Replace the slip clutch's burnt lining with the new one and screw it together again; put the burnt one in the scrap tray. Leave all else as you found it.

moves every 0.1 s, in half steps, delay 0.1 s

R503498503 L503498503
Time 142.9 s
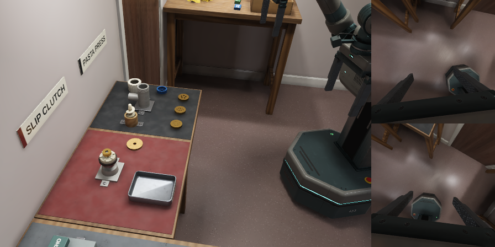C540 R589633571500600500482500598128e642586635 L624642453500600500482500598128e705600448

B502501500
B506503498
B511507497
L497500500 B518511495
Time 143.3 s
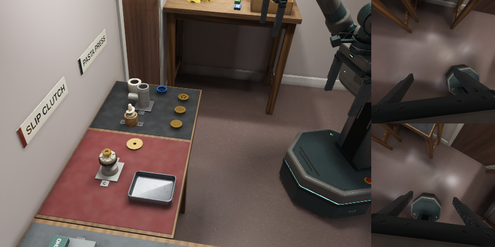C540 R587633570500600500482500598128e640586634 L622642452500600500482500598128e702601447

B524514493
B530517492
B535520491
R502498504 B540523489
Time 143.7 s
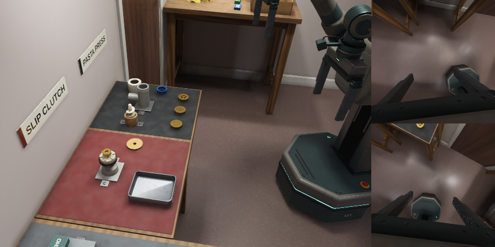C540 R576633565500600500484500599128e630586627 L608642446500600500484500599128e689601439

B544526487
B548529486
B552531486
B556532485
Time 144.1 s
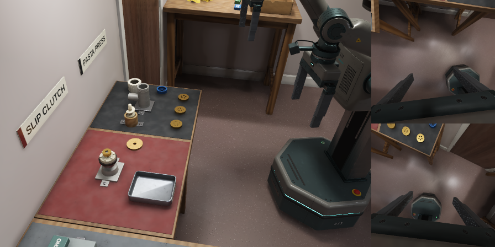C540 R558633556500600500488500599128e615586617 L585642436500600500488500599128e665601426

B559534484
B561535483
B563536482
B564537482
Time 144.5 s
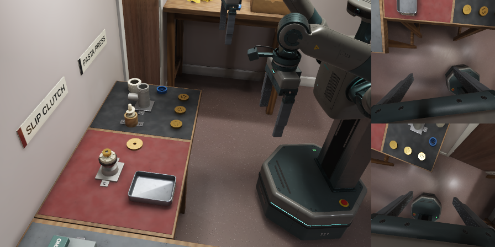C540 R534633546500600500493500600128e594586604 L555642425500600500493500600128e635601411

B565537482
B565537482
B564537482
B563537482
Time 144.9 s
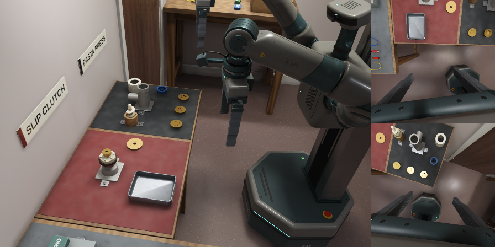C540 R508633537500600500498500600128e571586592 L523642415500600500498500600128e602601397

B562535483
B560534484
B556532485
B553531485
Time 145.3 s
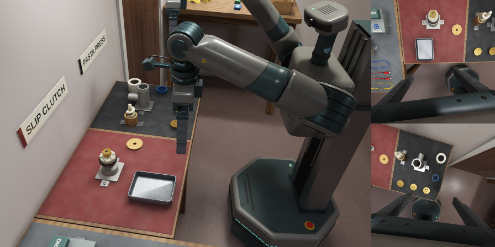C540 R483633530500600500503500600128e549586582 L492642407500600500503500600128e571601385

B549529486
B545527487
B540523489
B536520490
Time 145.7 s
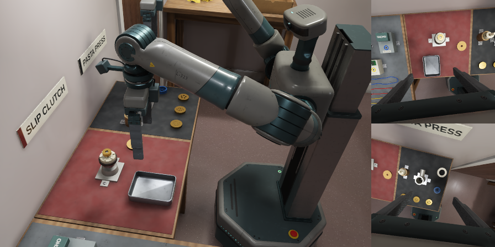C540 R464633525500600500507500600128e532586574 L469642402500600500507500600128e546600377

B531518492
B525515493
B519511495
B513508496
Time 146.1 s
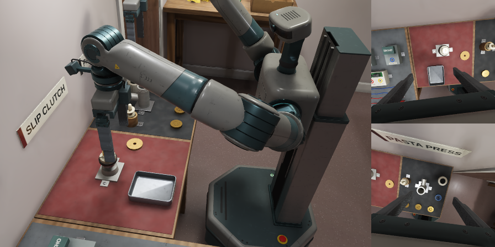C540 R453633523500600500509500600128e522586571 L455642399500600500509500600128e532600373

B507504498
hold
hold
hold
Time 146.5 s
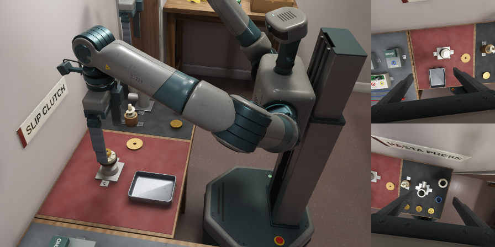C540 R452633523500600500509500600128e520586570 L453642400500600500509500600128e530600373

hold
hold
L497518513500544500460
L494536526500590500460e476528491
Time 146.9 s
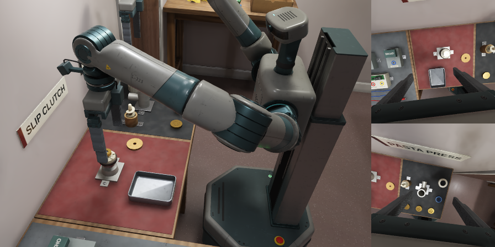C540 R452633523500600500509500600128e520586570 L453643400500600500514500599110e529601373

L487558541500626500460e466540491
L482562547500640500460e463540496
R503498503 L480550553502644501473e458536505
L480530553502644501500e457528512
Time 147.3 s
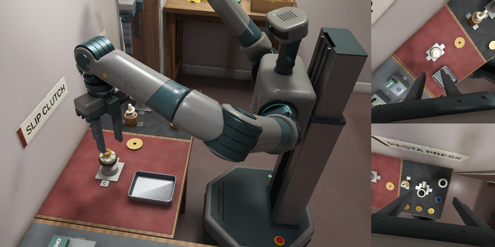C540 R452633523500600500509500600128e520586570 L450653407501600500579500562044e524607371

L479512555502644501500e455520521
L479502555502644501500e456516526
L479498555499646502500e455516531
L480498553499644502500e456518529
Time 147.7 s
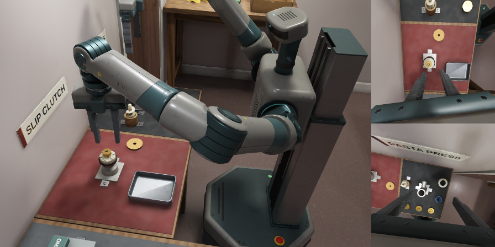C540 R452633523500600500509500600128e520586570 L446654416500600500598500483044e517610375

L486498543500640500500e463518524
L492498529500634500500e470518515
L496498515500630500500e479518507
L499498507502626501500e483520502
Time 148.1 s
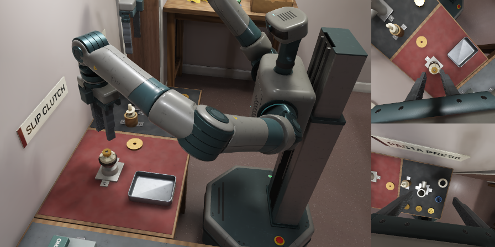C540 R452633523500600500509500600128e520586570 L444654421500600500556499417044e512613378

L500498503502624501500
L502498501500616500500
L503496503500582500500
L503498503500544500500
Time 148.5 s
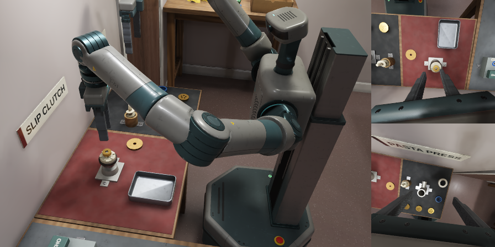C540 R452633523500600500509500600128e520586570 L443654421500600500493500400044e510616377

hold
hold
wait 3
L503496503
L505494504e501492506
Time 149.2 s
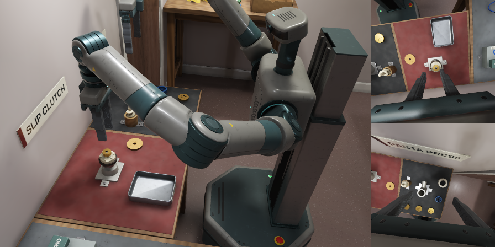C540 R452633523500600500509500600128e520586570 L444655421500600500487500401044e510617377

hold
hold
hold
hold
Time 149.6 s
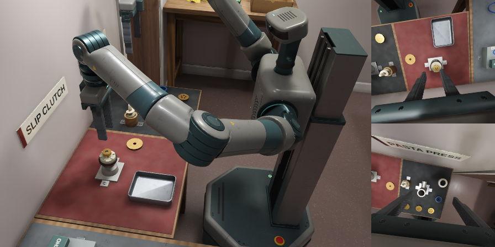C540 R452633523500600500509500600128e520586570 L444654422500600500487500401044e511616377

L499520489500506500497
L496546479500512500500
L496576479500512500500
L498590486
L501580496e498536478
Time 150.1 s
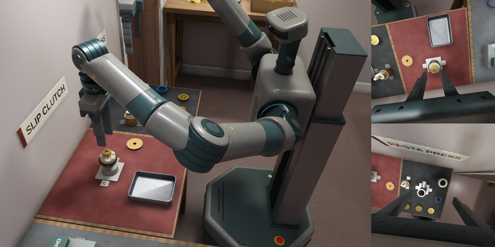C540 R452633523500600500509500600128e520586570 L443662419500600500482500402041e510622373

L502558501
L502530504
hold
hold
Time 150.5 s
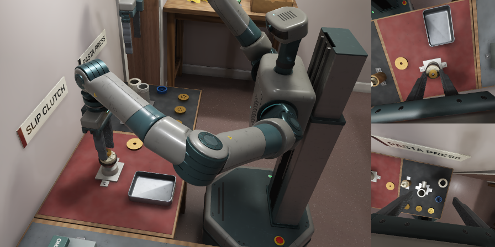C540 R452633523500600500509500600128e520586570 L443672419500600500481500402041e511625371

hold
hold
hold
L504498501499500502460
hold
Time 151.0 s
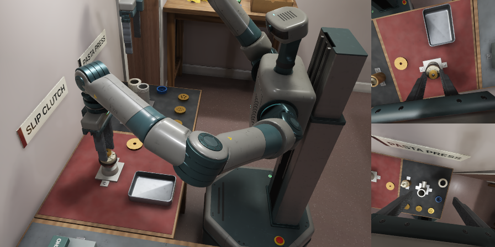C540 R452633523500600500509500600128e520586570 L443673418500600500481500402026e511625371

hold
L503498503
L503498503500476500500
L503496503500432500500
L503496503500390500500e501484508
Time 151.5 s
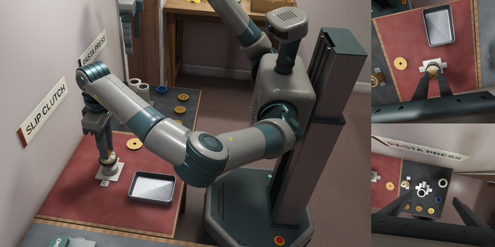C540 R452633523500600500509500600128e520586570 L443673418500600500488500401025e511625371

L503498503498366499500
L503498503498358499500e504476511
L503498503498358499500
L503498503498356499500e504478511
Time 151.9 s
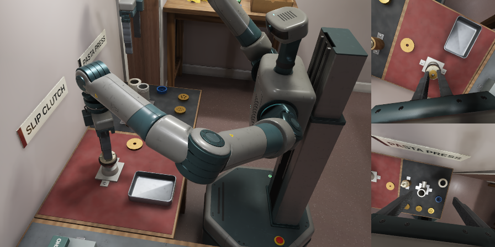C540 R452633523500600500509500600128e520586570 L443673418500600500559500419025e512621371

L504498501498356499500
L503498503498356499500e506476512
L503498503501356498500
L503498503501358498500e504474514
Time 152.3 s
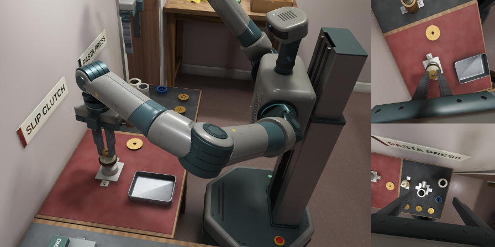C540 R452633523500600500509500600128e520586570 L443673418500600500599500489025e514618372

L503498503501356498500
L503498503500356497500e506474515
L503498503501356498500
L503498503501358498500e506472515
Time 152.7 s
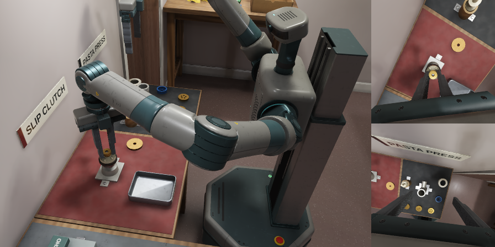C540 R452633523500600500509500600128e520586570 L443672418500600500575500566025e515613374

L503498503500358500500
L503498503500356500500e506470518
L503498503500356500500
L503498503501356498500e508470522
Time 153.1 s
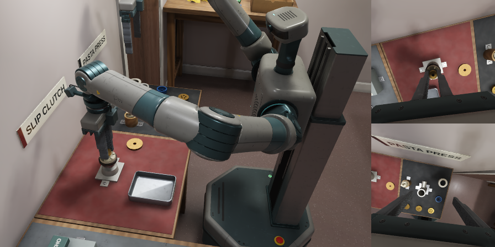C540 R452633523500600500509500600128e520586570 L443672418500600500501500600025e517608376

L503498503501356498500
L503498503500356500500e508466525
L503498503500356500500
L503498503500356500500e509462530
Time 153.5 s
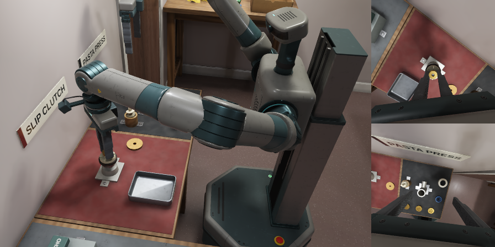C540 R452633523500600500509500600128e520586570 L443672418500600501427499568025e520603379

L502498501500358500500
L502498501500358500500e503474525
L502498501500356500500e499488514
L503498503500380500500
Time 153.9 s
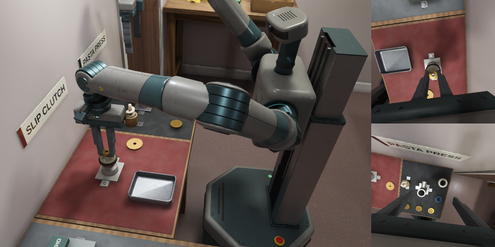C540 R452633523500600500509500600128e520586570 L443672418499600501400499492025e521598383

L503498503500426500500e495502503
L503498503500468500500
hold
hold
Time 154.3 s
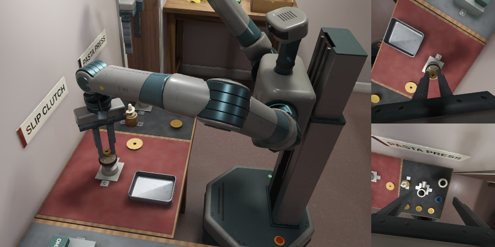C540 R452633523500600500509500600128e520586570 L443672418499600500413499451025e521598383

hold
L503498503500546500512e478546470
L503498503500592500500e469578449
L501498498500628500500
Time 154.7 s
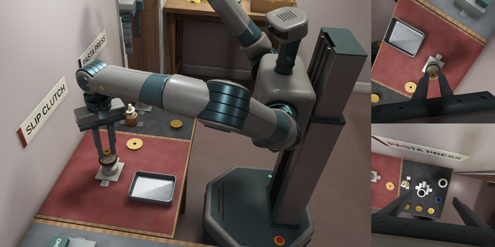C540 R452633523500600500509500600128e520586570 L443672419499600500408499462037e519603379

L501498496500640500500
L503496500500642500500e480542484
L505496504500644500500
L503496503500644500500e485528493
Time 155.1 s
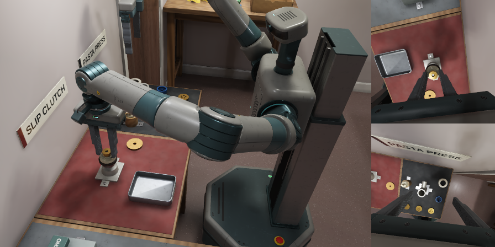C540 R452633523500600500509500600128e520586570 L443672418500600501408499540037e516612374

L502498501500644500500
L502498501500642500500
L503498503500642500500e485524496
L502498501499642502500
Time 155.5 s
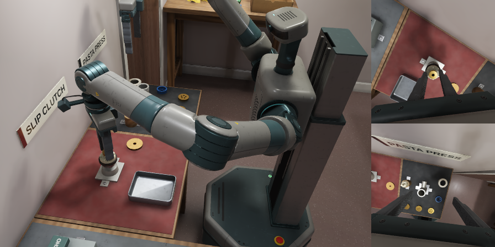C540 R452633523500600500509500600128e520586570 L443672418501600501468499595037e514617373

L502498501499644502500
L502498501500644500500e486524499
L502498501500644500500
L503498503500644500500e489518501
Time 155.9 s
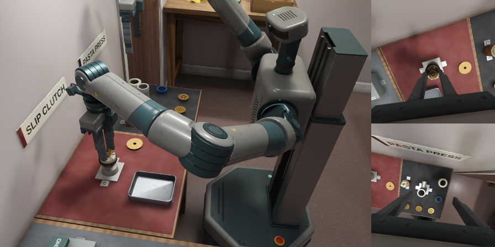C540 R452633523500600500509500600128e520586570 L443672418501600500548499588037e513620372

L503496503499644502500
L503498503499644502500
L503496500500642500500e488520498
L503498500500642500500
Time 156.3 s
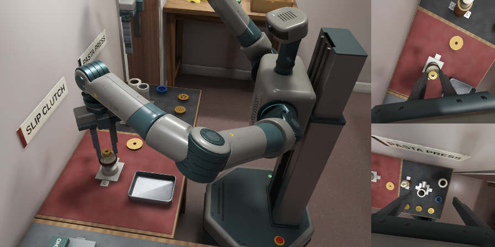C540 R452633523500600500509500600128e520586570 L443672418500600500597500523037e511624371

L503498500500642500500e490516500
L502498501499644502500
L502498501499644502500e492516501
L502498501500644500500
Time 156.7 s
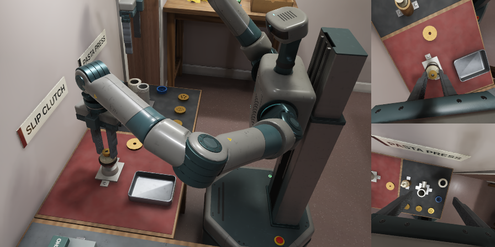C540 R452633523500600500509500600128e520586570 L443672418500600499582500443037e510627370

L503498503500644500500e492514501
L500498503500644500500
L502496501500636500500
L503498503500596500500
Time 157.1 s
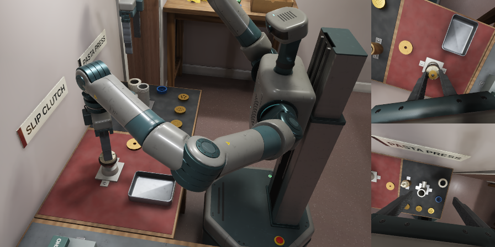C540 R452633523500600500509500600128e520586570 L443672418500600500513500401037e509630370

L503498503500552500500
hold
L502496501500504500463
L502496501
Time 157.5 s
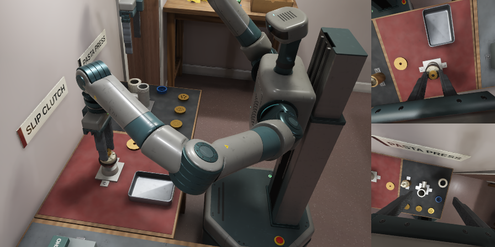C540 R452633523500600500509500600128e520586570 L443672418500600500481500402037e508631370

hold
hold
L502498501499492502500
L502496501499454502500e502490504
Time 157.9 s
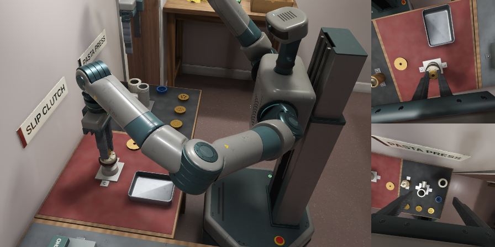C540 R452633523500600500509500600128e520586570 L443672418500600500481500402024e508631370

L502496501500408500500
L502496501500374500500e503482505
L502496501500362500500
L502496501500358500500e503480505
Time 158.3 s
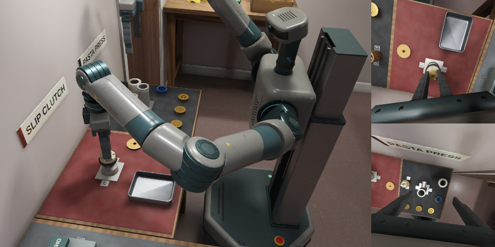C540 R452633523500600500509500600128e520586570 L443672418500600500541500409024e509628370

L502496501500356500500
L503496500500356500500e504478508
L503496500500356500500
L503496500500356500500
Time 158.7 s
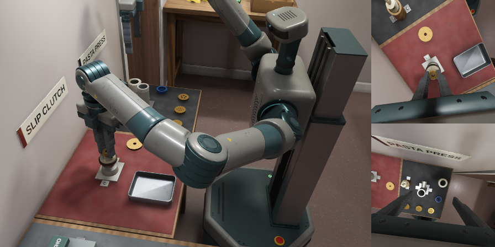C540 R452633523500600500509500600128e520586570 L443672418500600500595500468024e511625371

L503496500498356499500e504482508
L503496500498356499500
L504496501500356500500e507476508
L504496501500356500500
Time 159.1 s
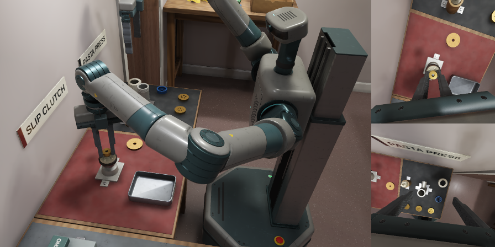C540 R452633523500600500509500600128e520586570 L443672418500600500587500549024e512622371

L504496501501356498500
L504496501501356498500e505478509
L504496501501356498500
L504498501501356498500
